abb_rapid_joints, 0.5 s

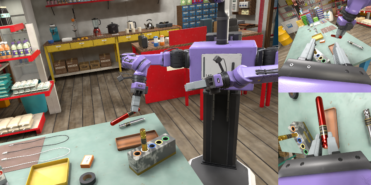R joints 96 80 94 120 45 95 69, 518 -350 153, 47 -8 -88, -75 -56 -35, 20. L joints 98 39 85 113 44 7 22, 509 -101 270, 36 -93 -11, -86 -28 -43, 51. Torso joints 681. Camera 1368 60 609, -85 -38 -37, -37 92 -10
T_ROB_R: MoveAbsJ [96.1,79.9,93.9,119.9,45.5,95.4,68.9], vmax, fine, tool0;
T_ROB_R: g_MoveTo 19.8;
T_ROB_L: MoveAbsJ [97.5,38.8,85.2,113.0,44.5,7.5,21.6], vmax, fine, tool0;
T_ROB_L: g_MoveTo 50.8;
Set_torso [680.5];

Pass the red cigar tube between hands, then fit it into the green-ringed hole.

T_ROB_R: MoveAbsJ [95.9,74.2,103.8,107.0,70.5,86.1,68.4], vmax, fine, tool0;
T_ROB_R: g_MoveTo 0.7;
T_ROB_L: MoveAbsJ [82.6,12.9,96.0,93.0,16.3,27.7,16.8], vmax, fine, tool0;
T_ROB_L: g_MoveTo 50.2;
Set_torso [681.4];
